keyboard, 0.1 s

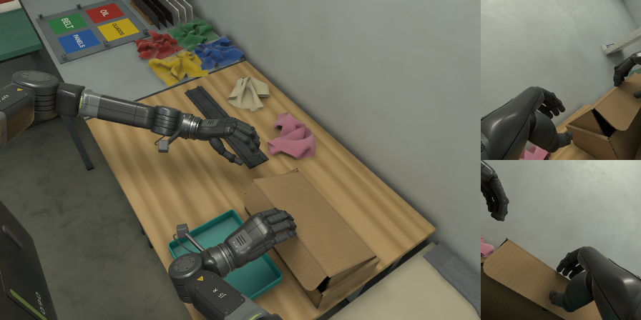R 81 714 420, 68 60 43, 51 -80 31, 37, tips 15 21 124, 21 73 126, 4 73 125, -13 73 122, -28 75 109. L 15 695 615, 69 66 -30, -70 72 0, 38, tips 15 -20 124, 21 -73 125, 4 -73 125, -12 -74 122, -27 -76 109. Base. Camera 841, 0 76 65, 100 0 0

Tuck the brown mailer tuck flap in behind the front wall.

R> z2 L> x1
